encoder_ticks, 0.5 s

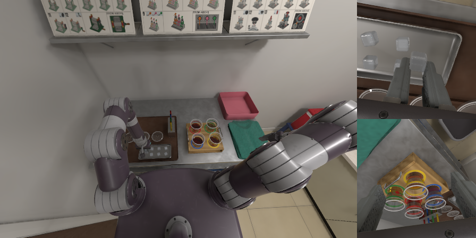R joints 66 19 31 93 22 52 -140, 261 -471 308, 19 31 -93, -85 53 1, 94. L joints 6 44 42 96 1 -3 -8, 358 221 83, 1 0 -100, 1 100 0, 21. Torso joints 904. Base. Camera 14 -4 931, 59 -2 -81, -4 -100 0
2795,2263,2406,3104,2303,2635,453,94,2118,2550,2524,3140,2064,2018,1953,21,904,0,0,2048

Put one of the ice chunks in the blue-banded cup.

2795,2257,2417,3098,2303,2636,453,94,1876,2517,2432,3197,2058,2091,2129,18,905,0,0,2048
